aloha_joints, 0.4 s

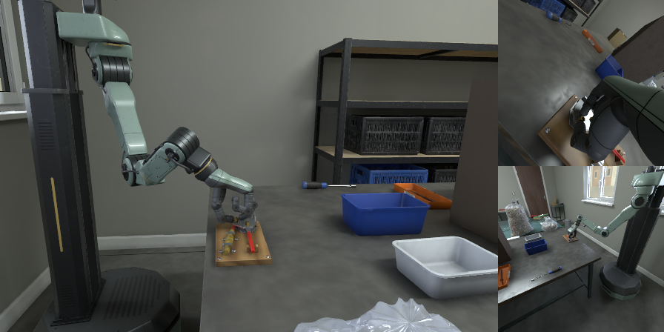R joints 65 31 86 37 -94 -62, 462 -505 30, 10 -11 -99, 99 10 9, 5, tips 23 39 128, 24 71 130, 8 54 75, -13 52 68. Torso joints 484. Base. Camera 316 -1266 361, 22 95 -22, 97 -22 1
[1.132, 0.549, 1.510, 0.642, -1.638, -1.079, 0.04, 0.023, 0.039, 0.128, 0.024, 0.071, 0.130, 0.008, 0.054, 0.075, -0.013, 0.052, 0.068, 0.484, 0.000, 0.000, 0.000]

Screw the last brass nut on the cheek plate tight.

[1.118, 0.741, 1.188, 0.708, -1.873, -1.614, 0.05, 0.022, 0.037, 0.129, 0.024, 0.071, 0.130, 0.008, 0.054, 0.075, -0.013, 0.052, 0.068, 0.484, 0.000, 0.000, 0.000]
